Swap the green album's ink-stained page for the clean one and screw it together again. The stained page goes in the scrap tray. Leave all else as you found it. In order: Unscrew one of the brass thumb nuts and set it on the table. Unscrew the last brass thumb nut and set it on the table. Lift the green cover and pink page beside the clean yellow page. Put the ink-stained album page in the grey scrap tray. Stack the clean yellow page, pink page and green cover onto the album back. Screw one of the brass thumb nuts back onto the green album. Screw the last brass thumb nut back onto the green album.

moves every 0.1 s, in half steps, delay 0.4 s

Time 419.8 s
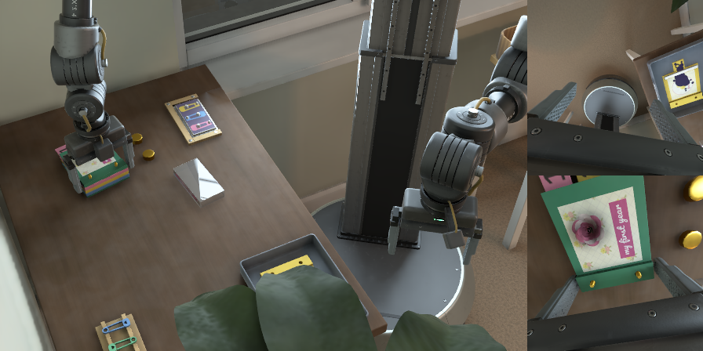C546 R415787526500600500581500559110e421660550 L567752447500600500402500518110e611710509

R576490577500466500460
R577512576500462500460
R563534562500460500460
R541544542500466500461
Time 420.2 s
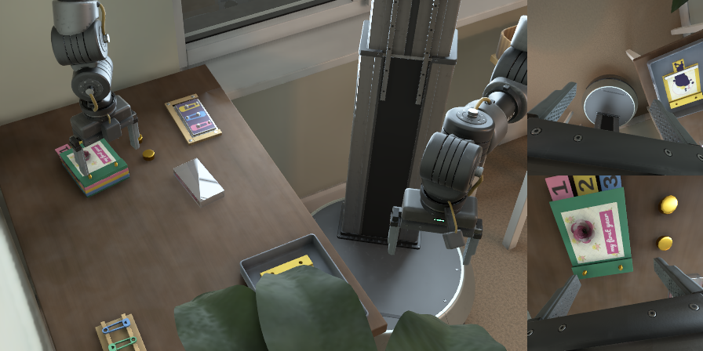C546 R420778532500600500575500566110e417652557 L567752447500600500402500518110e611710509

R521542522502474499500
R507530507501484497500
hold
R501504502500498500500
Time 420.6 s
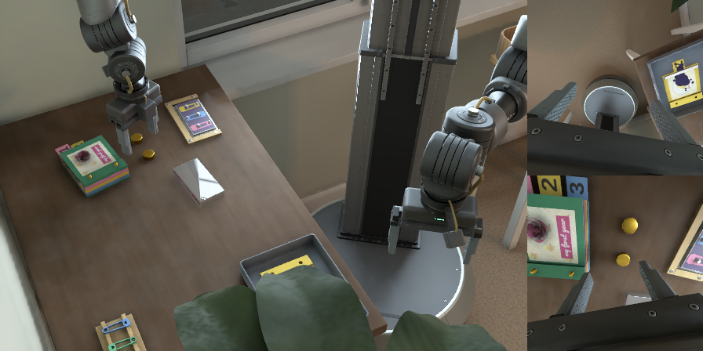C546 R434781545499600500557501582067e416652562 L567752447500600500402500518110e611710509

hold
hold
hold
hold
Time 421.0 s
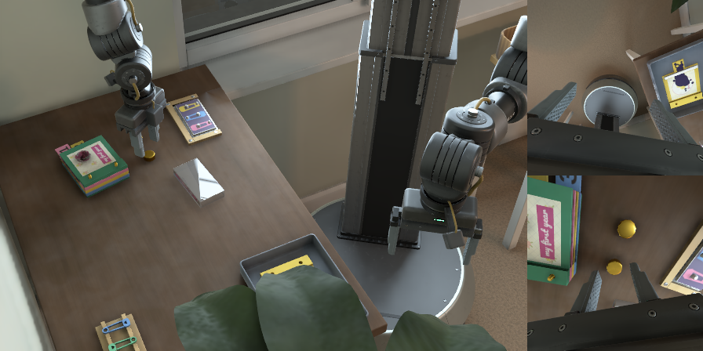C546 R435786547500600500548500588044e418657560 L567752447500600500402500518110e611710509

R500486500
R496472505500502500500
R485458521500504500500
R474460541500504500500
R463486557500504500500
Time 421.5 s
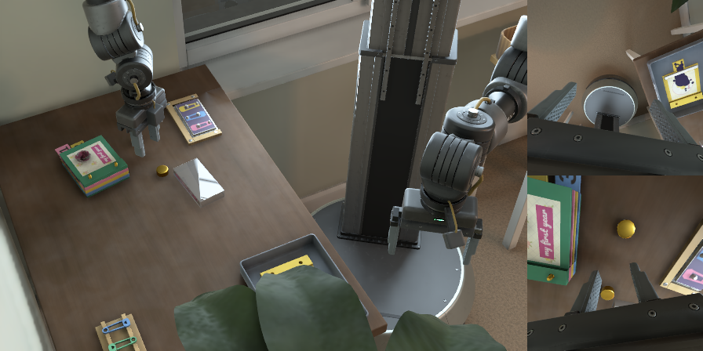C546 R436786547500600500548500588044e418657560 L567752447500600500402500518110e611710509

R462520560500504500500e500502514
R473540543500504500500
R487540520
R496524505
